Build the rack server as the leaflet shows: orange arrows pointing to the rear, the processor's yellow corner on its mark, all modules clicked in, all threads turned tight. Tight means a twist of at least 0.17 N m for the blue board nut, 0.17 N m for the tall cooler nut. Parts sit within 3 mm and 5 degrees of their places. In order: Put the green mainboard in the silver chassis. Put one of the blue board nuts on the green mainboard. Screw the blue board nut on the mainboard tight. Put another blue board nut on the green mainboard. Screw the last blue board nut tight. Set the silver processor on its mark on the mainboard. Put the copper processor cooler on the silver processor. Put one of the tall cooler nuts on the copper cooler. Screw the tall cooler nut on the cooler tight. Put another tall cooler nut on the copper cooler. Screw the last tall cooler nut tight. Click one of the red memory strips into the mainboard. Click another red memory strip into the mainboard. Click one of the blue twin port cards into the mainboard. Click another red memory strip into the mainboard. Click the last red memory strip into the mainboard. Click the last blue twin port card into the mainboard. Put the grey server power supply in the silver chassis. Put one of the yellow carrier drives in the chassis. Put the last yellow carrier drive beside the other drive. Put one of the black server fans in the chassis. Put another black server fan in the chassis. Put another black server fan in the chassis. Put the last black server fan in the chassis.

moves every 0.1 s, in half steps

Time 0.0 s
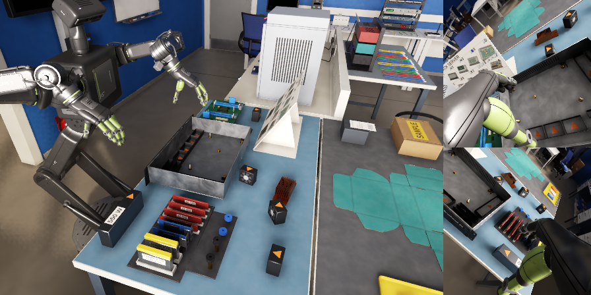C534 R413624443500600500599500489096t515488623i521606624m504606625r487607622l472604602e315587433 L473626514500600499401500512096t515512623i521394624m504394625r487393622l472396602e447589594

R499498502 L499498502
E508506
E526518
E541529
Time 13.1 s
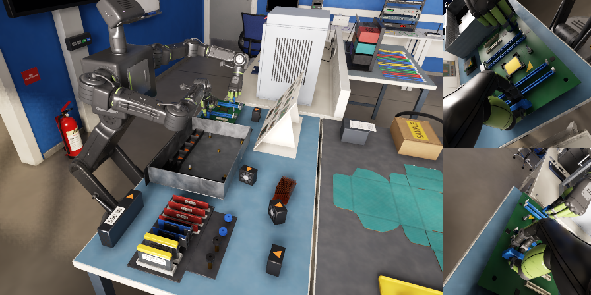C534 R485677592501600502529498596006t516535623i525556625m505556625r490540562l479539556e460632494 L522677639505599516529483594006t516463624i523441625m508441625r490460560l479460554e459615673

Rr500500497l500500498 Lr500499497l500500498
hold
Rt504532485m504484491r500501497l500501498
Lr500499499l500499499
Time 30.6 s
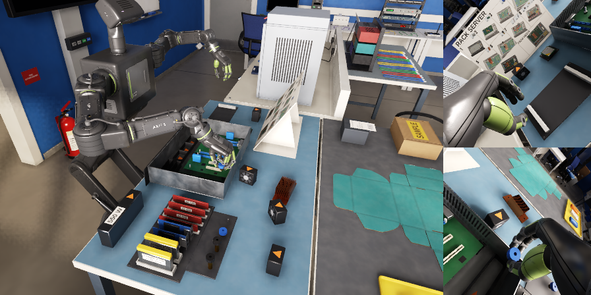C534 R505660461502600499600498495016t515530624i524562625m506560625r490542556l478542551e411615427 L505641627501600499416501554023t515472624i524434626m506434625r490460566l479460559e425608685

R481506608500482500500
R481506608502482499500
R481506608502482499500
R483504606500482500500e544502522
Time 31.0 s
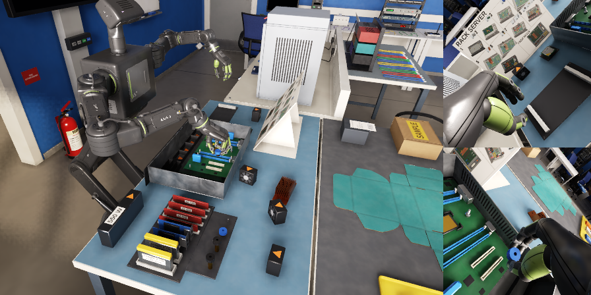C534 R501662485502600500600498509016t515530624i524562625m506560625r490542556l478542551e419617430 L505641627501600499416501554023t515472624i524434626m506434625r490460566l479460559e425609685

R483504606501484502500
R483504606501484502500
R481506608500482500500
R481506607502482499500
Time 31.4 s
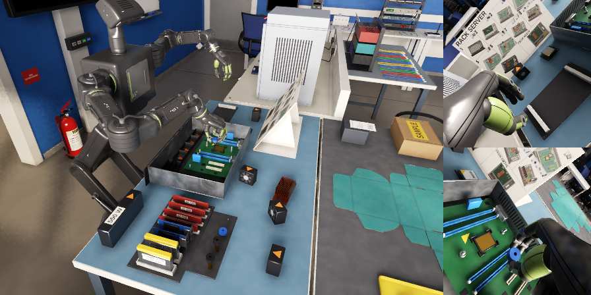C534 R498663509502600500598499522016t515530624i524562625m506560625r490542556l478542551e430619437 L505641627501600499416501554023t515472624i524434626m506434625r490460566l479460559e425609685

R481506607502482499500e560506550
R481506607500482500500e562502556
R481504607500482500500e558508559
R482504604502484499500e556506566
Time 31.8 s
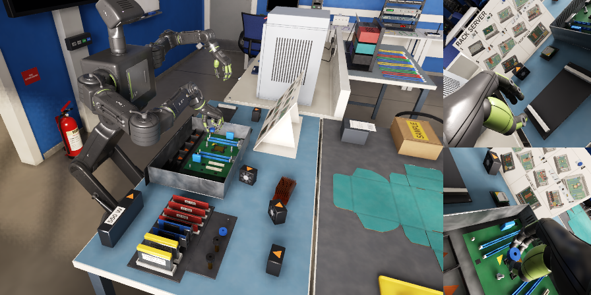C534 R494665532501600500594499534016t515530624i524562625m506560625r490542556l478542551e443620449 L505641627501600499416501554023t515472624i524434626m506434625r490460566l479460559e425609685

R482506598502486499500e550508566
R485506580499486498500
R488508556499490498500
R491516532502494499500
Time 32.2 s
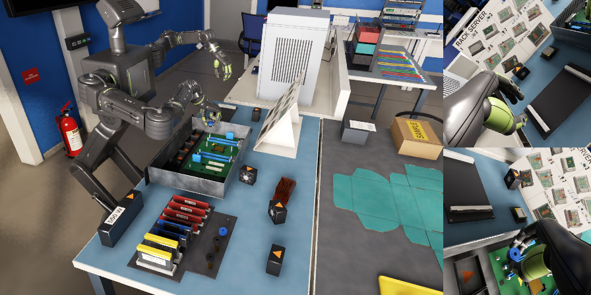C534 R492667548502600500591498542016t515530624i524562625m506560625r490542556l478542551e452622461 L505641627501600499416501554023t515472624i524434626m506434625r490460566l479460559e426609685

R495524512
R498526501
R497524499500500500500
R497516499
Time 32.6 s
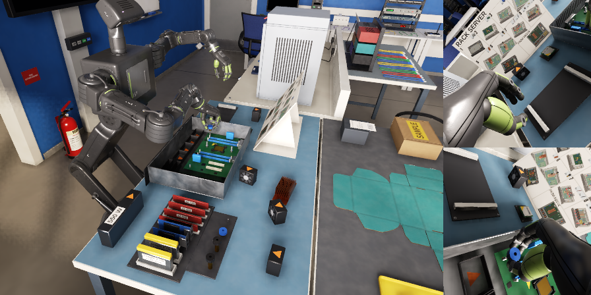C534 R492673549501600500590499543016t515530624i524562625m506560625r490542556l478542551e452626463 L505641627501600499416501554023t515472624i524434626m506434625r490460566l479460559e426609685

hold
hold
R497498499
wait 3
R497498497
hold
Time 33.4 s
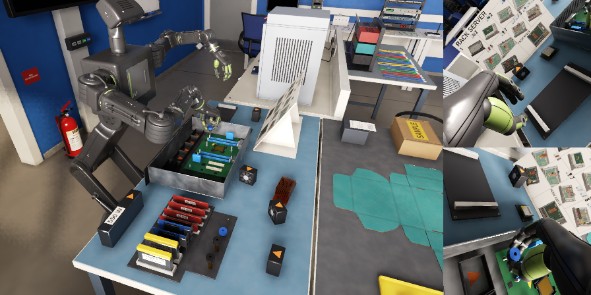C534 R492673549502600500590498543016t515530624i524562625m506560625r490542556l478542551e452627463 L505641627501600499416501554023t515472624i524434626m506434625r490460566l479460559e426609685

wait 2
R499500498
R499504498t502516495i498491497m500492497r500501500
R497510499
R497512499
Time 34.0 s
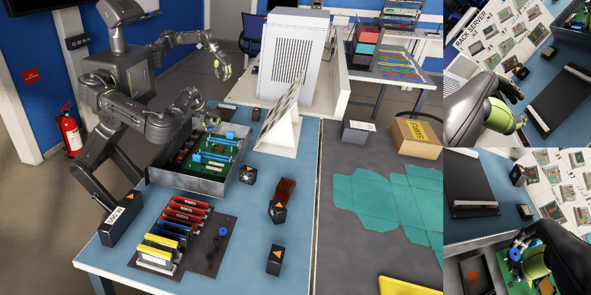C534 R492675549502600500590498543016t515530624i523562625m506560625r490543556l478542551e452627462 L505641627501600499416501554023t515472624i524434626m506434625r490460566l479460559e426609685

R497514499501500502500
R497512499
R497510499500504500500
R497508499499510498500
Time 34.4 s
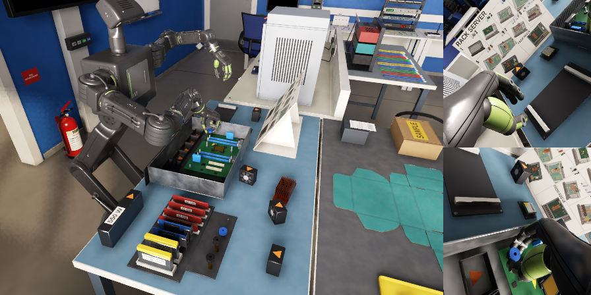C534 R492678549501600500591499542016t515530624i523562625m507560626r490543556l478542551e451629463 L505641627501600499416501554023t515472624i524434626m506434625r490460566l479460559e426609685

R497504499500526500500
R497500499500542500500e514508531
R497500499500558500500
R497500499500570500500
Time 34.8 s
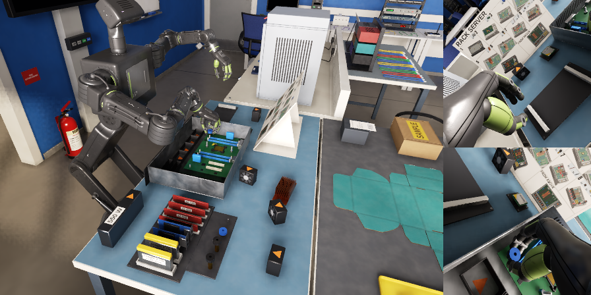C534 R492678549501600500599499514016t515530624i523562625m507560625r490543556l478542551e454632469 L505641627501600499416501554023t515472624i524434626m506434625r490460566l479460559e426609685

R497500499500576500500
R496500501498576501500e521514575
R496500501498576501500e528482575
R498500501498576501500e526472571
